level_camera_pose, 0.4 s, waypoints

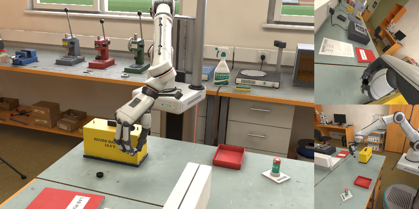R -68 566 1135, 1 100 1, -81 2 -59, 15, tips 20 49 175, 34 84 178, 8 86 178, -15 61 79, -31 60 72. Base. Camera 686, 1 33 94, 100 -2 0
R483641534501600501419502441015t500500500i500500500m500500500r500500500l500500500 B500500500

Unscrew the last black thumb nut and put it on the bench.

R483658526500600500419500441000t499513496i499494498m500493497r500500499l501500500
